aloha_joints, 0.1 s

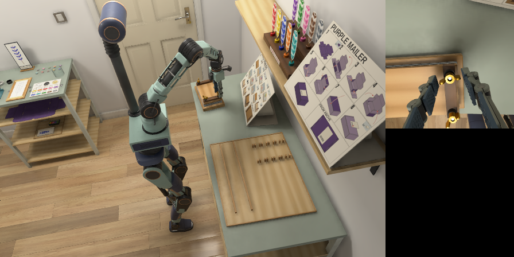R joints -6 42 39 102 -35 48 -135, 443 283 113, 1 0 -100, 28 -96 0, 47. Torso joints 424. Base. Camera 211 -1180 1399, 1 68 -73, 98 -15 -12
[-0.104, 0.742, 0.674, 1.778, -0.610, 0.838, -2.354, 0.34, 0.424, 0.000, 0.000, 0.000]

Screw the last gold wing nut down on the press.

[-0.104, 0.742, 0.673, 1.778, -0.609, 0.838, -2.354, 0.19, 0.424, 0.000, 0.000, 0.000]
